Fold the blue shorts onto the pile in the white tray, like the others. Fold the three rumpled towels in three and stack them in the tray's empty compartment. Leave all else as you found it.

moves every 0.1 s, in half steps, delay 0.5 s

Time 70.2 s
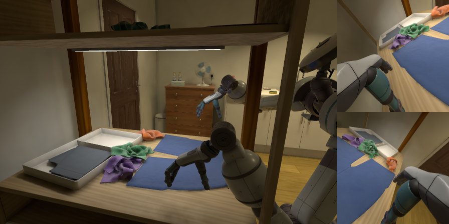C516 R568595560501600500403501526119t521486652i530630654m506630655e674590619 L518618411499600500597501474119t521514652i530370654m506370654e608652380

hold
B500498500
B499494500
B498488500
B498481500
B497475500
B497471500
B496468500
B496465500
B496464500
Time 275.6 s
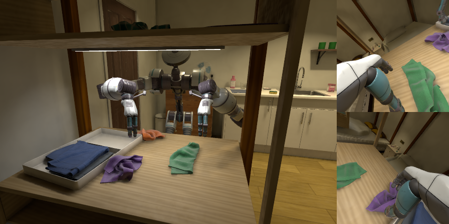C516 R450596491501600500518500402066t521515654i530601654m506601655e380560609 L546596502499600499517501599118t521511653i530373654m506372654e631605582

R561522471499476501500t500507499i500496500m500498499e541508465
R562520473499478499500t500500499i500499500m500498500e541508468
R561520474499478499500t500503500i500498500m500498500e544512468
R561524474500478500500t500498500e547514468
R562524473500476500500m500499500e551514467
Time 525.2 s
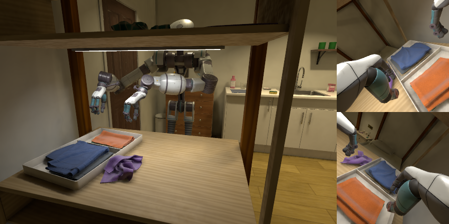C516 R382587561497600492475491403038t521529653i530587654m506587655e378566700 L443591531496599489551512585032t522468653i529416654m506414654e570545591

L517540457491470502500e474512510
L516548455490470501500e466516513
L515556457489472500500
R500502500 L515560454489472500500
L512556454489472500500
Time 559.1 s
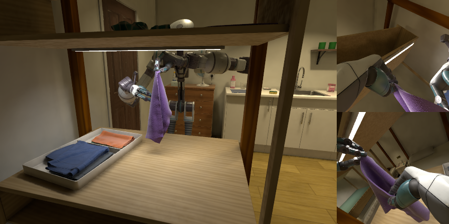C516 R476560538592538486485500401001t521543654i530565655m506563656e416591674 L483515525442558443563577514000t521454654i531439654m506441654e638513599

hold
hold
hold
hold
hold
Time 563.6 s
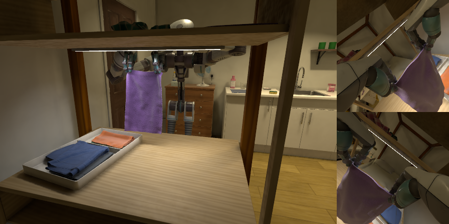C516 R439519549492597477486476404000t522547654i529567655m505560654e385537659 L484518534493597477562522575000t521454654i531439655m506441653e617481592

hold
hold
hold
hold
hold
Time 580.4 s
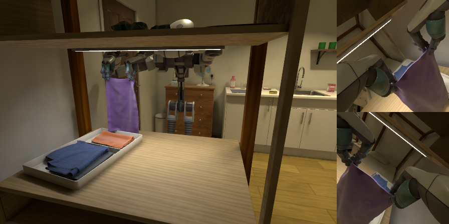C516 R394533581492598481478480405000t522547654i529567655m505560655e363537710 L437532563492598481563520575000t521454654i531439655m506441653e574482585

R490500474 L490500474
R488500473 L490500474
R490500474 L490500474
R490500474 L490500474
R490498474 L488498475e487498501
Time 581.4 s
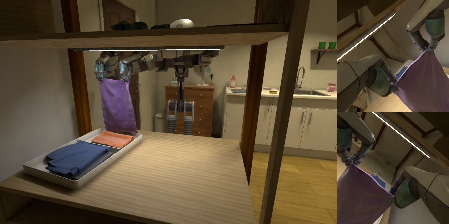C516 R388533567492598481478480405000t522547654i529567655m505560655e367539698 L432532549492598481563520575000t521454654i531439655m506441653e568484585

R490502474 L488502475
R494500484 L494502484
R497500494
hold
L501498501
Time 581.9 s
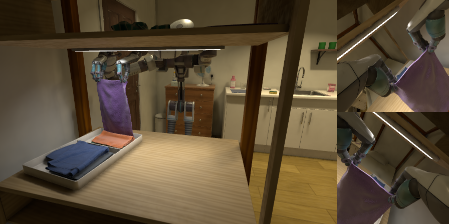C516 R386534561492598481478480405000t522547654i529567655m505560654e368540693 L429532543493598481563519575000t521454654i531439655m506441653e566485586

hold
hold
L500502497
hold
hold
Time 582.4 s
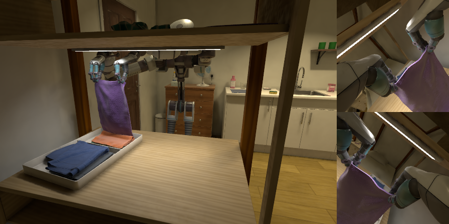C516 R384534557492598481478480405000t522547654i529567655m505560655e369540690 L428532539492598481563520575000t521454654i531439655m506441653e564486586

hold
hold
hold
hold
hold
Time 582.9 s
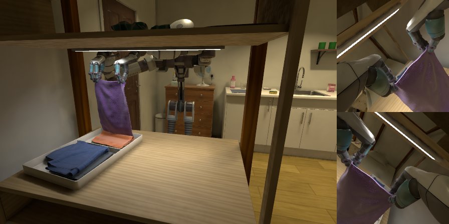C516 R384534557492598481478480405000t522547654i529567655m505560655e369540690 L428533539492598481563520575000t521454654i531439655m506441653e564486586

hold
hold
hold
hold
hold
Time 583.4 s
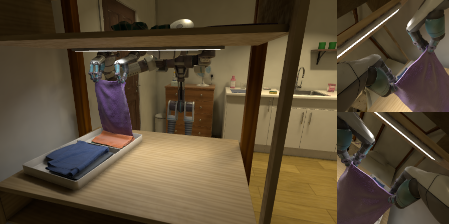C516 R384534557492598481478480405000t522547654i529567655m505560655e369540690 L428533539492598481563520575000t521454654i531439655m506441653e564486586

hold
hold
hold
hold
hold
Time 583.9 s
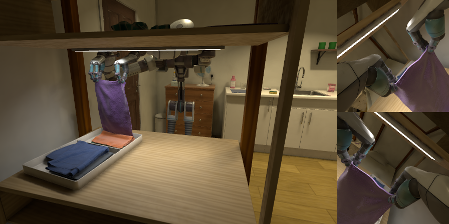C516 R384534557492598481478479405000t522547654i529567655m505560655e369540690 L428533539492598481563520575000t521454654i531439655m506441653e564486586

hold
R497500494493500501500 L498500491494500503500
R495500486486500505500 L495498486487500507500
R492502483483502505500 L492502483484500506500
R492506483486502505500 L492504483484502506500e503504497
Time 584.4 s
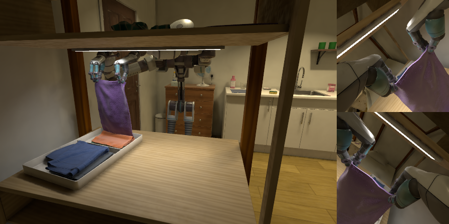C516 R384534557492598481478480405000t522547654i529567655m505560655e369540690 L428533539492598481563520575000t521454654i531439655m506441653e564486586

R492514483487502504500 L492514483488502505500
R492522483490500504500 L494522481491500502500
R492524483493500504500 L491524481493500504500
R491526484494500503500e503508506 L489524483494500503500
R492528486e501508504 L494530484
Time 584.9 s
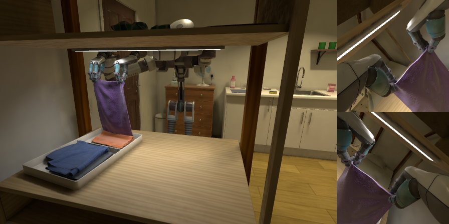C516 R383534555489596474478472407000t522547654i529567655m505560655e369542692 L427532536489596474562527574000t521454654i531439655m506441654e564487586

R493530487e503510503 L493530487499502501500
R495532488500502500500 L495532488
R495528488 L493530487
R495528488 L495530488
R495532491501500499500 L495532491501500499500e487512501
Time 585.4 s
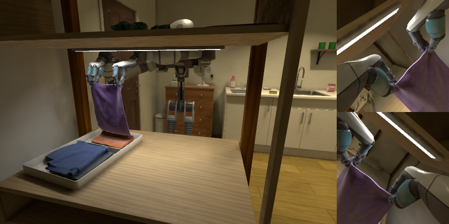C516 R381539550486593466479464409000t522547654i529567655m505560655e370546694 L425537531486593466562535571000t521454654i531439655m506441654e563491585

R495532491504500499500 L495530491503500497500
R495530491504500499500 L495528491504500499500
R496534493506500497500 L496534493506500497500
R497534494506500497500 L497534494506500497500
R497530497506500497500 L496530496506500497500
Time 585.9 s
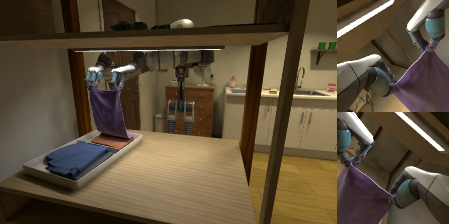C516 R379547547486593466478463410000t522547654i529567655m505560655e371549693 L423545528485593466562535570000t521454654i531439655m506441654e561496585

R499530499506500497500 L497530500507500496500
R500518500504500499500 L499520501
Le499496501
hold
R500500500
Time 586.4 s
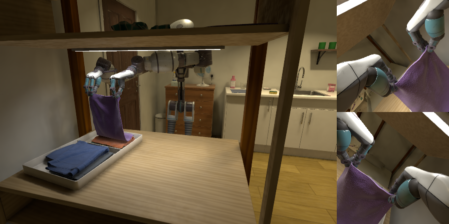C516 R378556545488595470477468408000t522547654i529567655m505560655e373551692 L422554526487595470563531571000t521454654i531439655m506441654e558501585

hold
hold
hold
hold
hold
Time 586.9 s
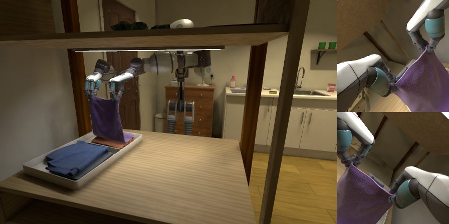C516 R378559545489596473477471407000t522547654i529567655m505560655e373551692 L422557526489596473563528572000t521454654i531439655m506441653e557501586

hold
R499500499
hold
hold
hold
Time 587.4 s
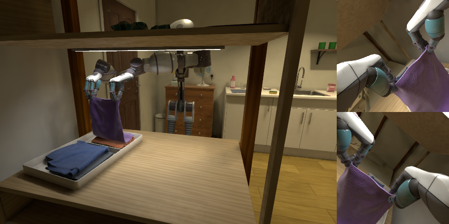C516 R378560545489596473477471407000t522547654i529567655m505560655e373551691 L421558526489596473563528572000t521454654i531439655m506441653e557501585

hold
hold
hold
hold
R501512504504500499500 L501512504503500500500
R504522510506500497500 L502524509507500499500
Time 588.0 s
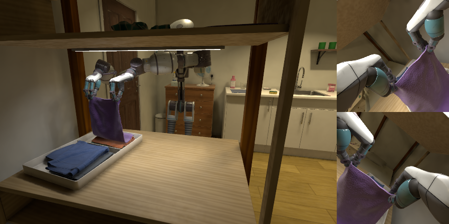C516 R378560545489596473477471407000t522547654i529567655m505560655e373551691 L422558526489596473563528572000t521454654i531439655m506441653e557501585

R505530512506502497500 L504532510507500499500
R505528512506502497500 L504528510506500497500
R504526513506500497500 L507528513506500497500
R505526517506500497500 L506528516506500497500e504506499
R506526519506500497500 L508528517506500497500e504504499
R508526517506500497500 L505524517506500497500
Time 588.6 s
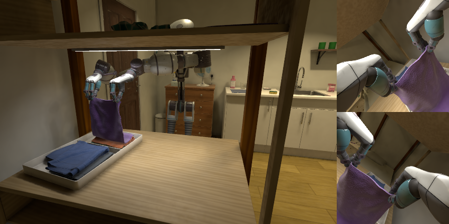C516 R378562546490596475477473407000t522547654i529567655m505560655e373552692 L422560527489596475563526573000t521454654i531439655m506441653e557503585

R508522517504500499500 L506522519506500497500
R509524522504500499500 L509522522506500497500
R509522522506500497500 L509522522504500499500
R509518522506500497500 L508518523504500499500
R508520523 L508520523504500499500
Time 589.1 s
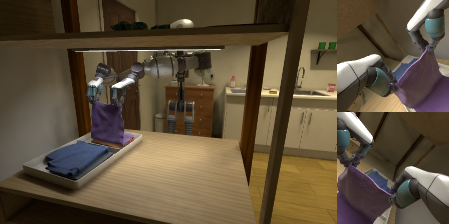C516 R380569550491598480475478406000t522547654i529567655m505560655e373554694 L423568531491598480564521574000t521454654i531439655m506441653e558505585

R509522524504500499500 L508520523506500497500
R509520524504500499500 L510520523e507502499
R510518523506500497500 L510518523503502497500e509500498
R509520524e492494518 L510520523504502499500e509504498
R508520523504500499500 L510522523506500497500
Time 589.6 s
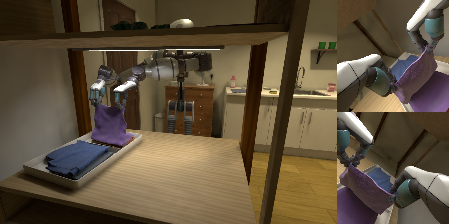C516 R382575556493599484475483405000t522547654i529567655m505560654e372555700 L426574537493599485564517575000t521454654i531439655m506441653e560508585

R508516523504500499500 L508518523506500497500
R510520523504500496500 L508518523
R510522523 L509522524504500499500
R510520523504500499500 L509520524
R509518524 L509518522503500497500
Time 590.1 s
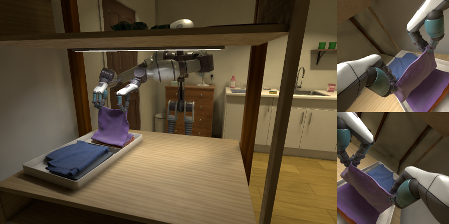C516 R385580562494599488475487404000t522547654i529567655m505560654e371555703 L428579542494599488565513575000t521454654i531439655m506441653e562509584

R509520524504500499500 L510520523503500497500
R509520522503500497500 L510522523506500497500
R508520520503500497500 L508520520e506504500
R504514513 L504512513
R501504504503500500500
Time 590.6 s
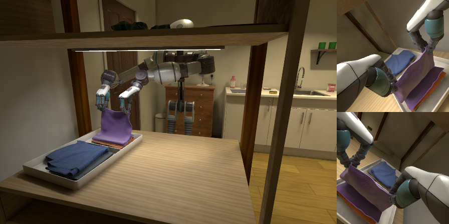C516 R387585568496599490474490404000t522546654i529567655m505560654e370555708 L430584549495599491565510575000t521454654i531439655m506441653e564512584

L500502500
hold
hold
L500498500
hold
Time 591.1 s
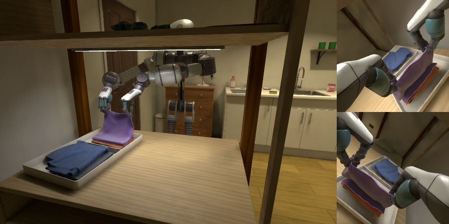C516 R389590573497600493474492404000t522546654i529567655m505560654e369555713 L433589554497600494565507575000t521454654i531439655m506441653e565514584

R503506506501500499500 L503506506501500499500
R505518512 L505518512504500499500
R506526516504502499500 L506526516506500497500
R506526516506502497500 L506526516506500497500
R504524507507500496500 L501526507506500497500
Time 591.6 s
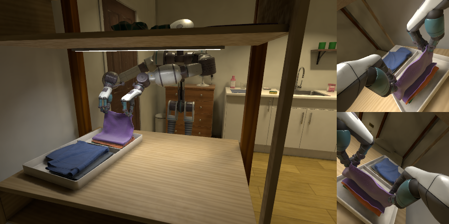C516 R389590573497600494474493404000t522546654i529567655m505560654e369555712 L433589554497600494565507575000t521454654i531439655m506441653e565514584

R497528497507500496500 L499530496507500496500
R495530486509500498500 L493530487509500495500e483508502
R491528481509500498500 L492526480509500498500e481506503
R491524478507500496500 L491524478509502498500
R490518477507500496500 L492522477507500496500
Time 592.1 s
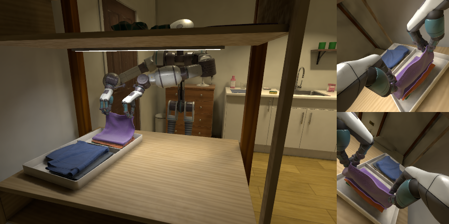C516 R390595577499600497473497404000t522546654i529567655m505560654e369556714 L434594557498600498565503576000t521454654i531439655m506441653e565517585

R492520477507500496500 L491522478506500497500
R492522477506500497500 L490522477506500497500
R490522477507500499500 L490522477506500497500
R490520477507500499500 L490522477506500497500
R490520477506500497500 L491522476506500497500
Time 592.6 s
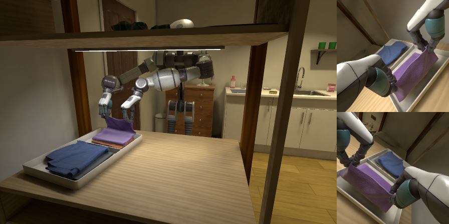C516 R389601573502600504474504404000t522546654i529566655m505560654e371558709 L433601554501600504566496575000t521454654i531439655m506441653e561519585

R491520476506500497500 L490522477506500497500
R491520476506502497500 L490520477506500497500
R491522476506500497500 L491522476506500497500
R490522477506500497500 L491522476506500497500e466510510
R488520475506500497500 L491522476506500497500
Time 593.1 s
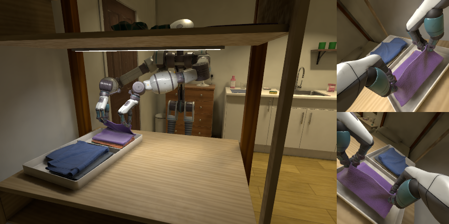C516 R387607568504599510474511404000t522546654i529566655m505560654e375561700 L430606548504599510566489575000t521454654i531439655m506441653e555523587

R490518474507500496500 L488520475506500497500
R490518474506500497500 L491522476507500496500
R491520476507500499500 L488520475506500497500
R490520474507500499500 L490518474506500497500e455532525
R490518474506500497500 L490520474506500497500e448532529
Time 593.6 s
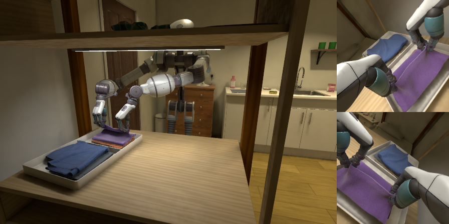C516 R384613562507598516474517405000t522546654i529566655m505560654e379562692 L428612542507598516565483574000t521454654i531439655m506441653e547527590

R491520476506500497500 L491524476506500497500
R492514483504500499500 L492516483503500497500
hold
hold
hold
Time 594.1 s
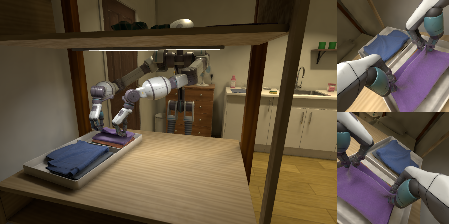C516 R381618555511597523475525407000t522546654i529566655m505560654e385562680 L425618535510597523565476572000t521454654i531439655m506441653e533535597

hold
hold
R499502496 L497504494
R496504493 L495506491
R496504493 L493506490
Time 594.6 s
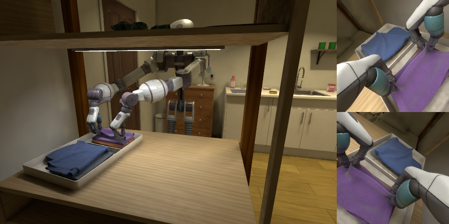C516 R380621552512596525475528407000t522546654i529566655m505560654e386562676 L424620532511596526565473572000t521454654i531439655m506441653e527536600

R496504493 L495506488
hold
R500502497
L501500499
hold
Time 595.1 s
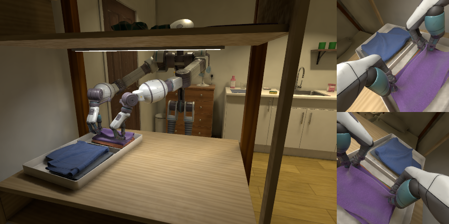C516 R380621551512596525475527407000t522546654i529566655m505560654e387562675 L423621531511596525565474572000t521454654i531439655m506441653e524536602

hold
hold
hold
L500498500
hold
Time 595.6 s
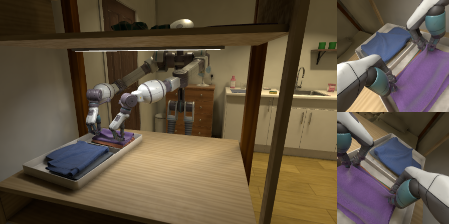C516 R379621550511596525475527407000t522546654i529566655m505560654e388562674 L423622530511596525565474572000t521454654i531439655m506441653e521536603

hold
hold
hold
Rt503531487i500480491m502493495 Lt504469487i498519491m500506496
Rt501514494i501495496m501505498 Lt502486494i498502498m499494499
Rt499493499i501514501m501517501 Lt501506499i500485500m500487500
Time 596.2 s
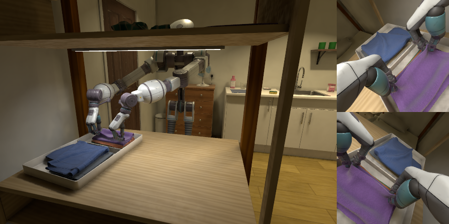C516 R379621550511596525475527407000t522546654i529566655m505560654e388562674 L422621530511596525565474572000t521454654i531439655m506441653e521536603

Rt499485500i500517501m500522502 Lt502515500i501485499m500482501
Rt499482501i499516500m500519501 Lt502518501i501480499m501481501
Rt499489500i500507499m500509499 Lt501511501i500488500m500487501
Rt500497500m500502499 Lt500503501i500495501m500494501
Ri500499500 Lt500499500
Li500501500
Rt500501500
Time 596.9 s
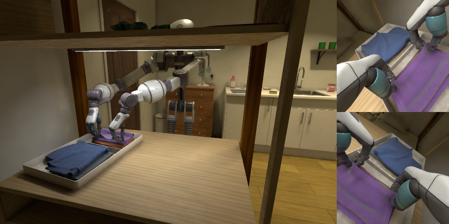C516 R379621550511596525475527407014t522542653i530577655m506576655e388562674 L422621530511596525565474572010t521458652i530427654m506428653e521536603

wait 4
R501500501
hold
hold
R500498500
hold
hold
hold
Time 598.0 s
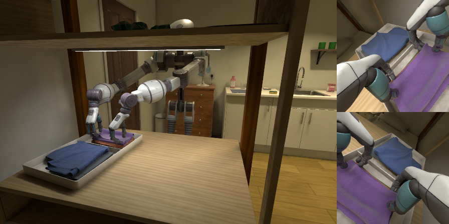C516 R380621550511596525475527407031t521532653i530583655m506584654e387562674 L422621530511596525565474572031t522467653i530416654m506416655e521536603

R497490497496500501500 L500488497496500501500
R495478494490500504500 L502472496490500504500
R493470493487500507500 L503462494488498505500
R495470494487498507500 L504462499487498507500
R496464501487498507500 L504460502487498507500
R495454507484498506500e473490536 L510454505486498508500
